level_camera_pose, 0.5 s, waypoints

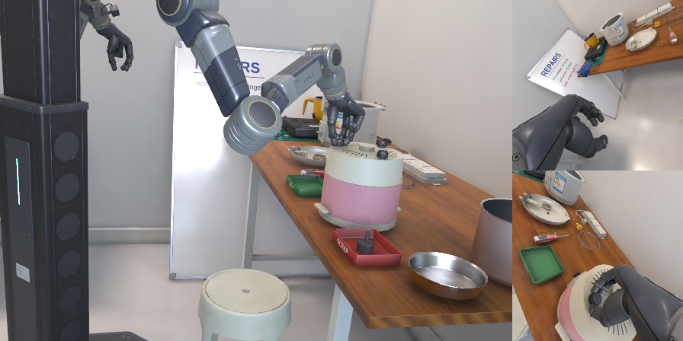R 238 252 1220, 0 100 0, 77 0 63, 19, tips 14 31 124, 24 64 125, 6 65 125, -10 41 57, -21 40 52. L -429 147 1577, 0 100 0, -60 0 -80, 23, tips 15 -28 124, 24 -66 126, 7 -66 125, -10 -40 66, -22 -39 60. Base. Camera 460, 2 28 96, 100 -9 0
R559563555500600500577500563019t500500500i500500500m500500500r500500500l500500500 L393537644500600500440500420023t500500500i500500500m500500500r500500500l500500500 B500500500

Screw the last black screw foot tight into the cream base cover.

R560563555500600500597500475004t503517494i499492498m500492497
